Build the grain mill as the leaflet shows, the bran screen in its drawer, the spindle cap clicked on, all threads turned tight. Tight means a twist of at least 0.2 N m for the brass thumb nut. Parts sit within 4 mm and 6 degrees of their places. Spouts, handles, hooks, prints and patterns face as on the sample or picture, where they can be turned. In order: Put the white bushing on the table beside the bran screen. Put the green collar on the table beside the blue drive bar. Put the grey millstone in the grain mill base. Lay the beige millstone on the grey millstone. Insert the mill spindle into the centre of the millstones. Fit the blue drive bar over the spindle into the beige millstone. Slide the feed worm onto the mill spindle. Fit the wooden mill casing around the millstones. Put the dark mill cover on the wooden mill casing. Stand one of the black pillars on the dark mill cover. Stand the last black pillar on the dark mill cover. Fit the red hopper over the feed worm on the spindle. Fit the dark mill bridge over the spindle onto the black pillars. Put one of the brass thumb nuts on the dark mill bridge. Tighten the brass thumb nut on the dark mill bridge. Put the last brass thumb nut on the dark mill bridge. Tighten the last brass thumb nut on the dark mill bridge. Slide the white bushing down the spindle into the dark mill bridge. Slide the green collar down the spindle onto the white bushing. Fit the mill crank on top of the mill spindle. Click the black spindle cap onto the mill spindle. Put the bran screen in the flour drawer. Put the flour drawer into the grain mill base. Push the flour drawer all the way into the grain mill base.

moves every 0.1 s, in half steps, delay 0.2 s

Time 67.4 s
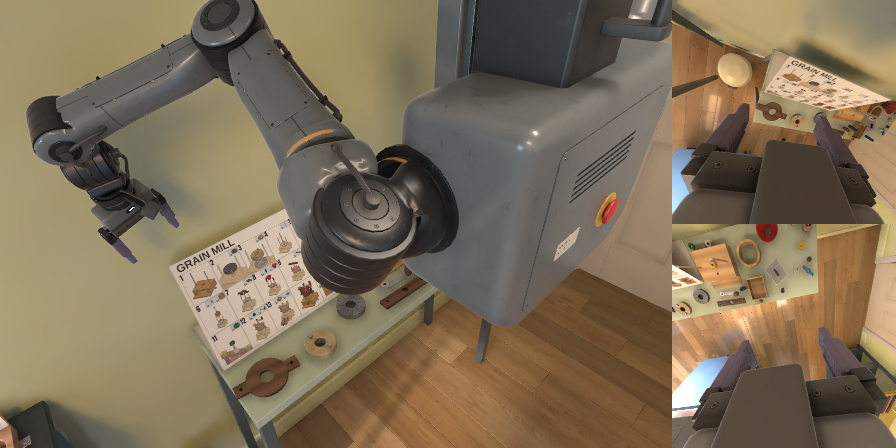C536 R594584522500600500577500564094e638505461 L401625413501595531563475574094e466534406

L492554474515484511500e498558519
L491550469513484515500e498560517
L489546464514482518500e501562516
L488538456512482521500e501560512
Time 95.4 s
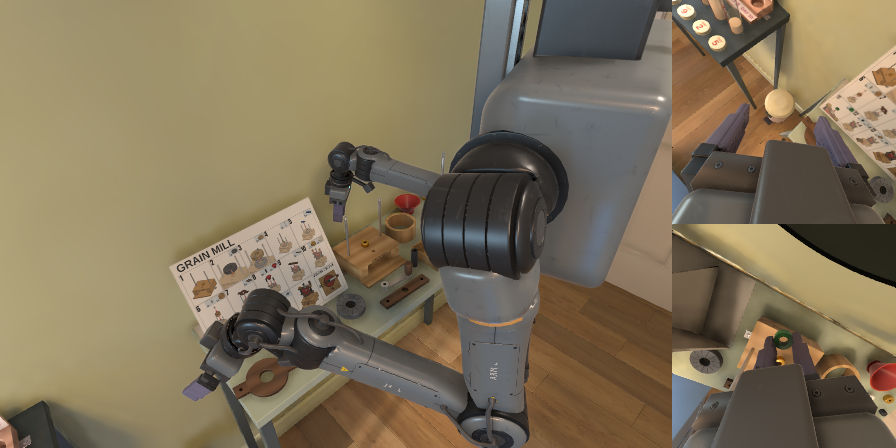C536 R488689518487599506521497598025e569641463 L431655362434574515523500597094e549649335

B498494500
B495484500
B491473500
B488463500
B485454500
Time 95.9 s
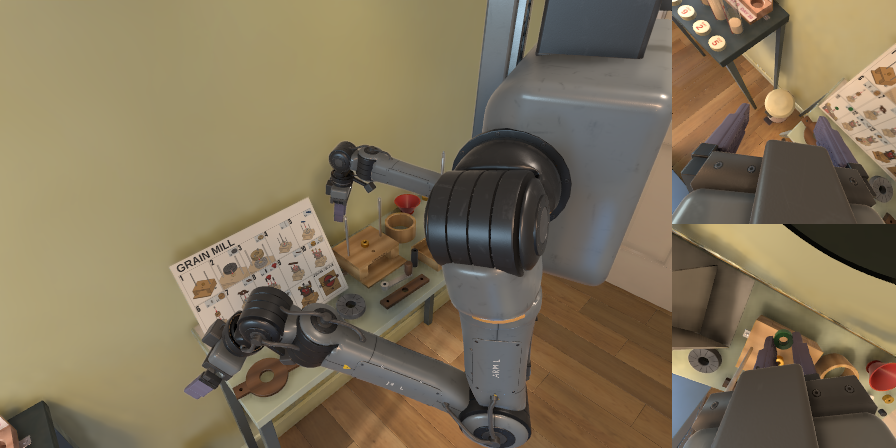C536 R492689520487599506521497598025e575641467 L434655364434574515523501597094e554649339

B483447500
B482442500
B481439500
B481439500
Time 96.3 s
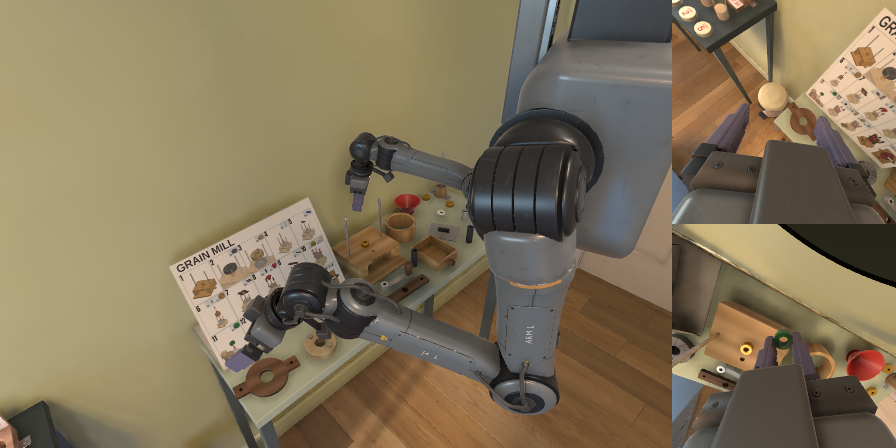C536 R509689535487599506521497598025e593641483 L452655379434574515523501597094e572649355

B481441500
B483445501
B485451501
B487459500
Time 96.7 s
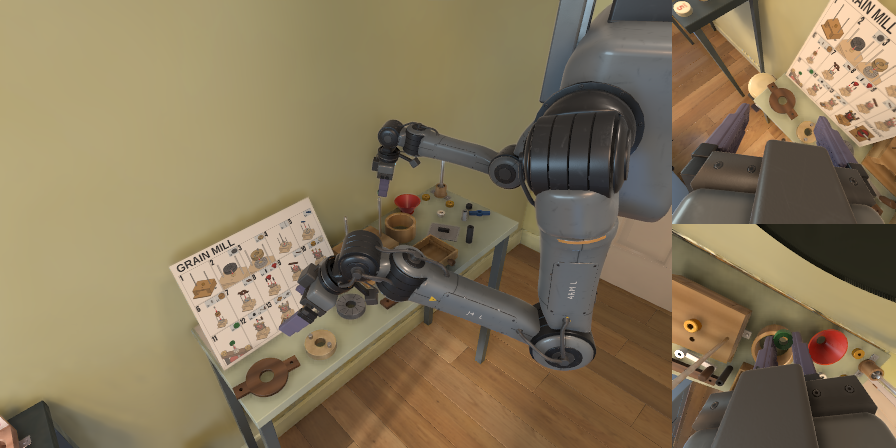C536 R531689554487599506521497598025e614641501 L474656398435574515523500597094e593649372

B489468500
B493478500
B497489500
hold
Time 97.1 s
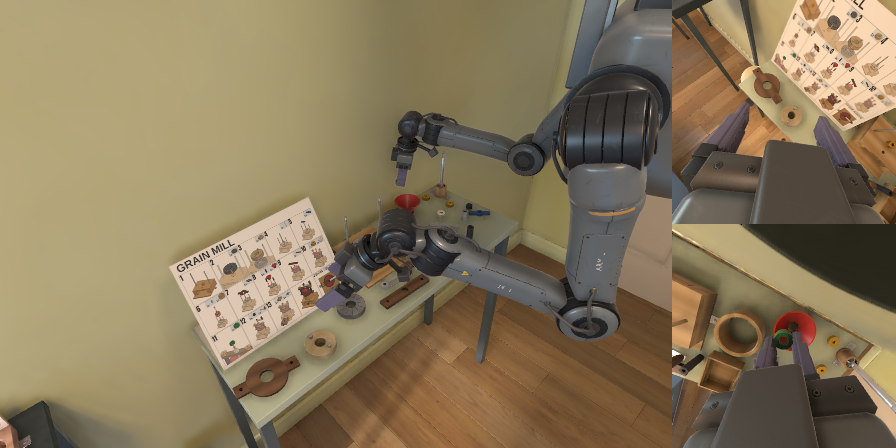C536 R545689565487599506520497598025e626641511 L488656409434574515523500597094e606649382

hold
hold
hold
hold
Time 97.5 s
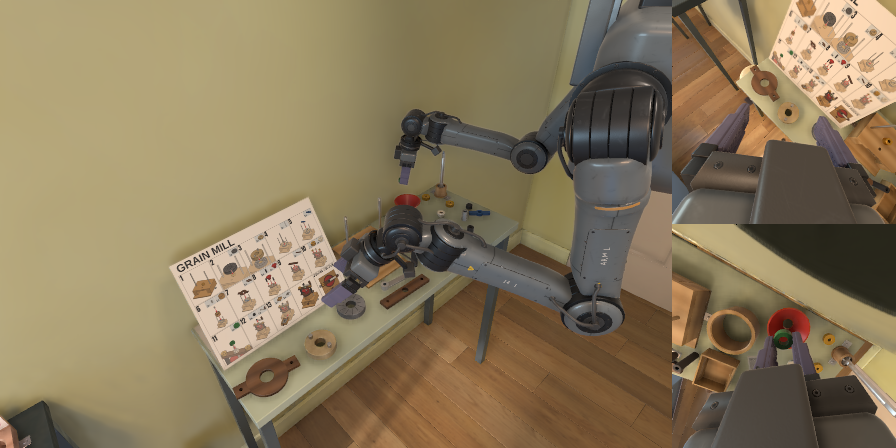C536 R545689566487599506520497598025e626641511 L488655410434574515523501597094e606649383

hold
R501500499
R510504490500502500500
R521510478500506500500
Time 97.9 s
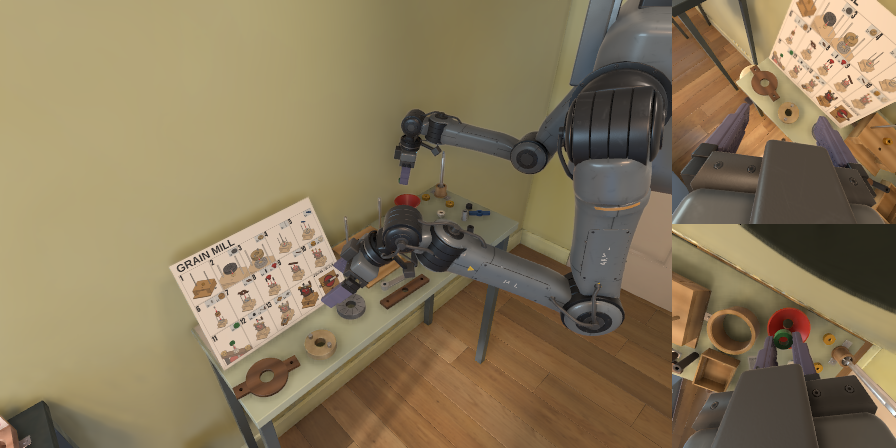C536 R545689566487599506520497598025e626641511 L488655410434574515523501597094e606649383

R537520461500510500500
R551526449500512500500
R562532441499514501500
R567534439499516501500
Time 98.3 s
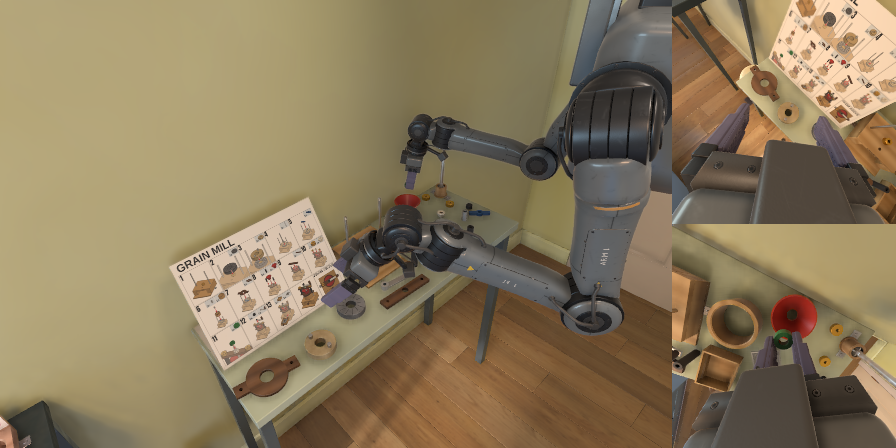C536 R553693558487599507527497596025e635645505 L488655410434574515523500597094e606649383

R574534446499518499500
R581534456499518499500
R587534467499522499500
R590536475499524499500
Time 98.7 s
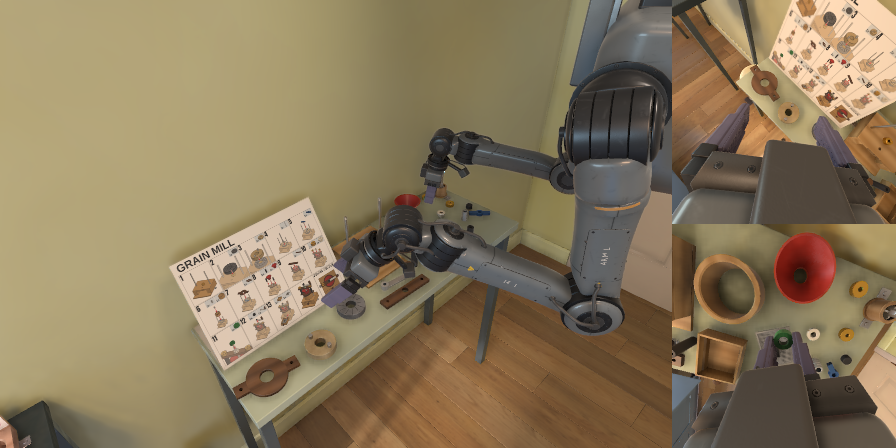C536 R569700546487599508540498592025e653650494 L488655410434574515523500597094e606649383

R592534485497524500500
R593534489496524499500
R593534489497524497500
R592534491499524499500
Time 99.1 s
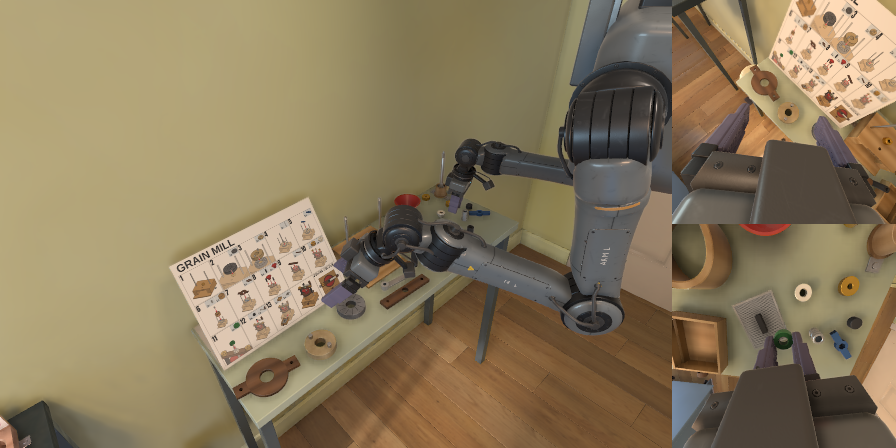C536 R590708542490599507556500583025e668649483 L488655410434574515523500597094e606649383

R595534491499524499500
R592534491499524499500
R583532491499522499500
R571528493499518499500
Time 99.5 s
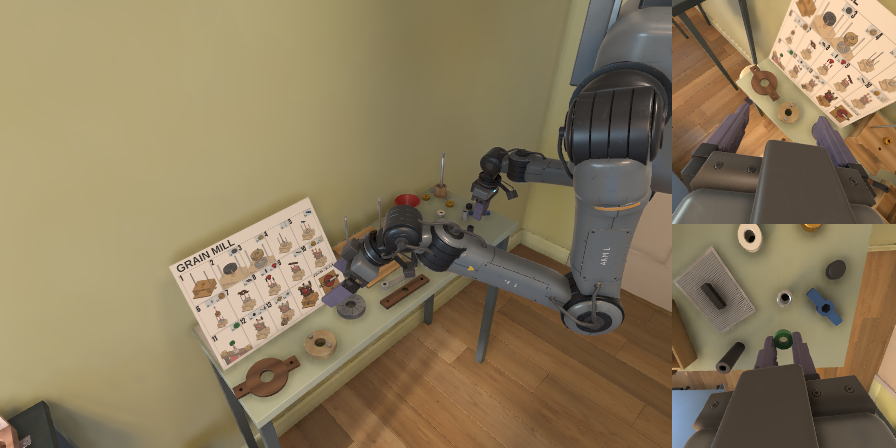C536 R611715540492599508570500571025e677646472 L488655410434574515523500597094e606649383

R545528496499512499500
R521526498
R506514500
hold
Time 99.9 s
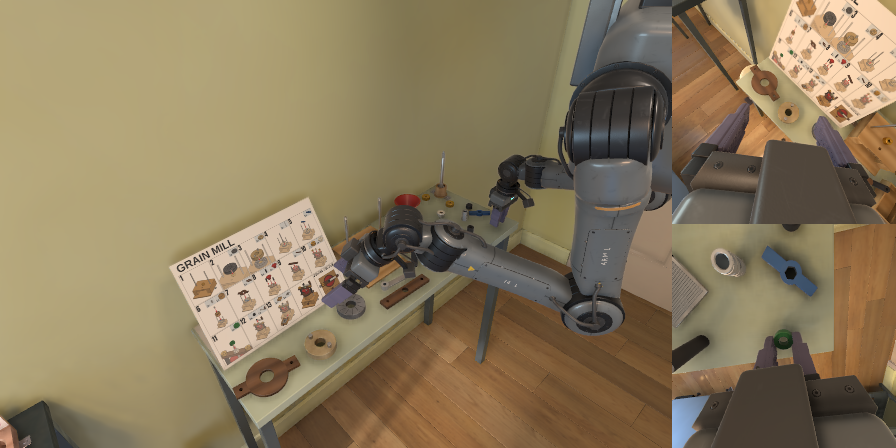C536 R621722539493599508577500564025e679644466 L488655410434574515523501597094e606649383

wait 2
R499500501
hold
R500504500
R500510500
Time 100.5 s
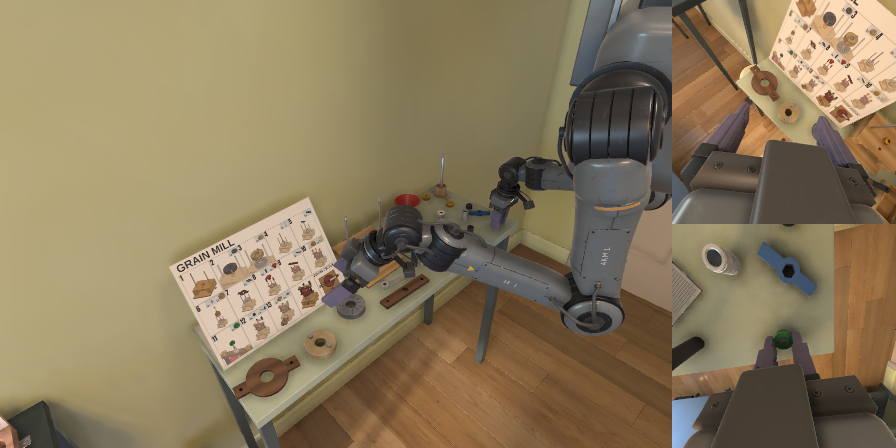C536 R621722539493599508577500564025e679644466 L488655410434574515523501597094e606649383

R499510501
hold
hold
hold
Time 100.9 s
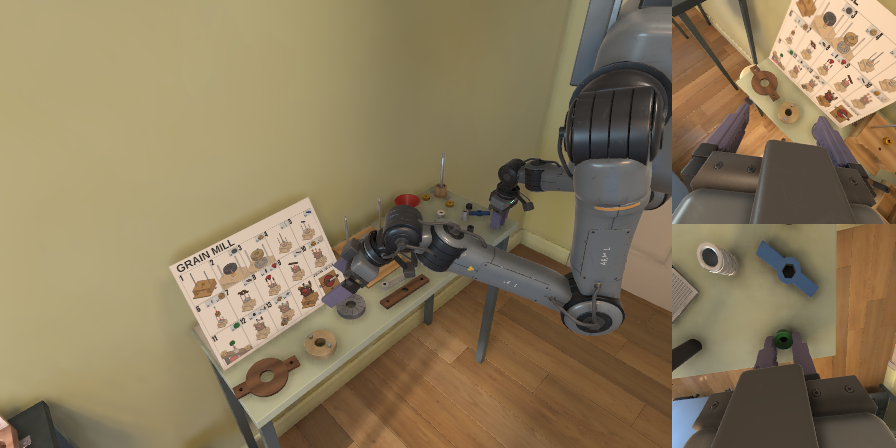C536 R621724539493599508577500564025e679644466 L488655410434574515523501597094e606649383

R501500499500500500515
hold
hold
hold
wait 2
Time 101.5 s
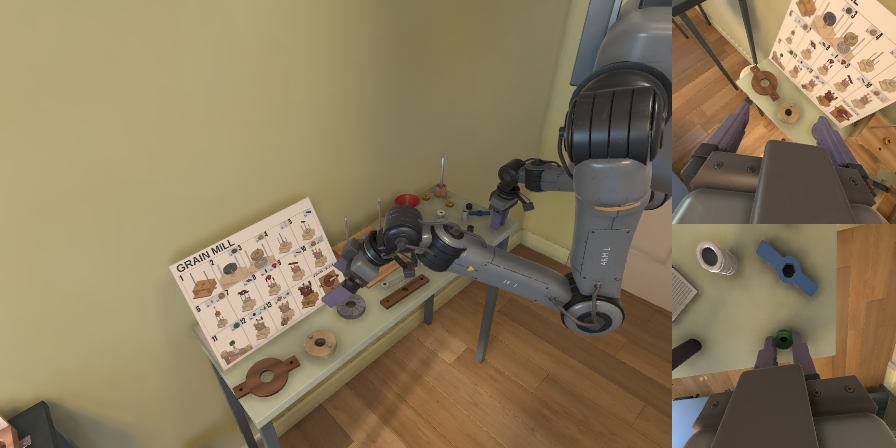C536 R621724539493599508577500564033e679644466 L488655410434574515523501597094e606649383

hold
hold
R500486500 L502514510498502496500
R499468499 L503530523496504490500
R489454500501498501500 L505548538494506483500
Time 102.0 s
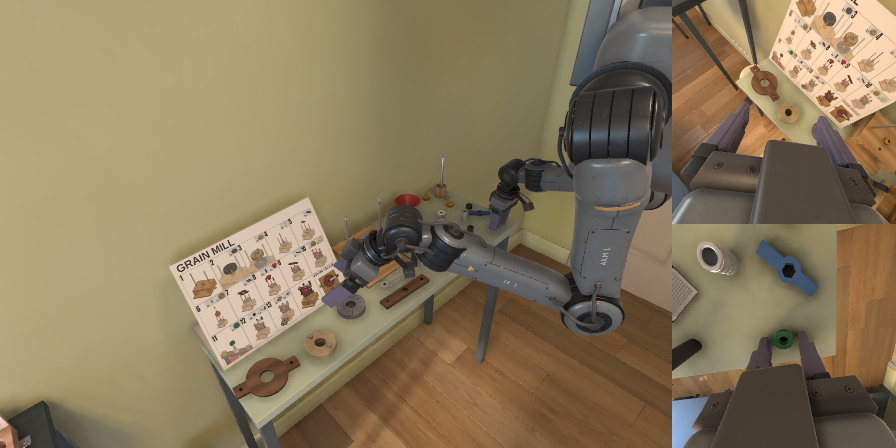C536 R622723539493599508577500564040e679644466 L488657411436575515523501597094e605649382

R473448502503496503500 L507564551491510478500
R448448511506492506500 L507576562489512473500
R424452519509488508500 L509582566489512471500
R413454522509486508500 L509582566489512471500
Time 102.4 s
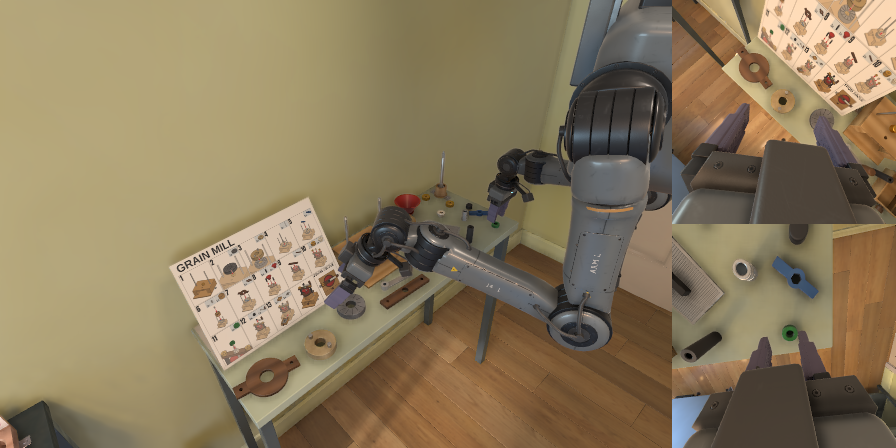C536 R615712539491599510574500567040e679644467 L490670421449585513530503595094e595649376

R410452522507484510500 L509582566488512472500
R409452520507484510500 L510580565488512472500
R410454519507486510500 L510580565489512471500
R417456520509486508500 L511580566489512471500
